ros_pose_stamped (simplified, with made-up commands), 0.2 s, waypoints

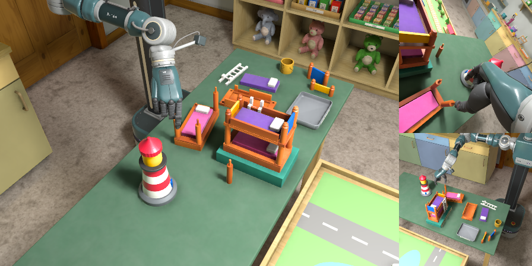R 484 -541 145, 0 1 -100, 70 -71 -1, 38, tips 15 10 124, 15 83 125, 6 44 74, -10 41 66, -21 40 59. Base. Camera 999 -1113 832, -43 56 -70, 81 58 -3
pose: {position: {x: 0.4836, y: -0.5411, z: 0.1450}, orientation: {x: -0.925, y: -0.381, z: 0.000, w: 0.005}}
gripper: {position: 0.0382}
thumb: {thumb_x: 0.0152, thumb_y: 0.0100, thumb_z: 0.1244}
index: {index_x: 0.0150, index_y: 0.0828, index_z: 0.1255}
middle: {middle_x: 0.0064, middle_y: 0.0436, middle_z: 0.0738}
ring: {ring_x: -0.0098, ring_y: 0.0408, ring_z: 0.0663}
little: {little_x: -0.0212, little_y: 0.0396, little_z: 0.0592}
base: {forward: 0.0000, left: 0.0000, turn_left: 0.000}

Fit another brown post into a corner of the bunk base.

pose: {position: {x: 0.4855, y: -0.5429, z: 0.1431}, orientation: {x: -0.925, y: -0.381, z: 0.000, w: 0.001}}
thumb: {thumb_x: 0.0152, thumb_y: 0.0101, thumb_z: 0.1244}
index: {index_x: 0.0150, index_y: 0.0830, index_z: 0.1255}
middle: {middle_x: 0.0065, middle_y: 0.0437, middle_z: 0.0735}
little: {little_x: -0.0218, little_y: 0.0397, little_z: 0.0591}
base: {forward: -0.0001, left: -0.0001, turn_left: 0.000}
